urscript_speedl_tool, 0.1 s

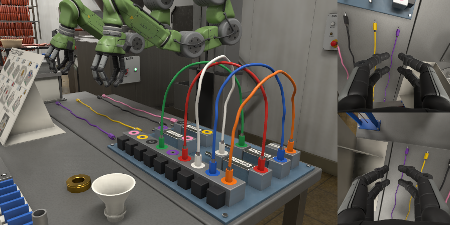R -464 173 1219, -35 93 7, 61 16 78, 18, tips 18 -17 147, 18 17 147, -18 17 147, -18 -17 147. L -201 182 959, -12 99 -8, -67 -14 -72, 18, tips 18 17 147, 18 -17 146, -18 -17 146, -18 17 146. Base. Camera 355, 0 29 96, 100 0 0

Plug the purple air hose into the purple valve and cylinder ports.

speedl(in_tool([0.038, 0.043, 0.085, -0.26, 0.88, 0.07]), a=5) # right
rq_move(217) # right
set_thumb([0.000, 0.000, 0.000]) # right
set_index([0.000, 0.000, 0.000]) # right
set_middle([0.000, 0.000, 0.000]) # right
set_ring([0.000, 0.000, 0.000]) # right
speedl(in_tool([0.053, 0.035, 0.072, 0.11, 0.66, 0.19]), a=5) # left
rq_move(219) # left
set_thumb([0.000, 0.000, 0.000]) # left
set_index([0.000, 0.000, 0.000]) # left
set_middle([0.000, 0.000, 0.000]) # left
set_ring([0.000, 0.000, 0.000]) # left
set_base([0.000, 0.000, 0.00])
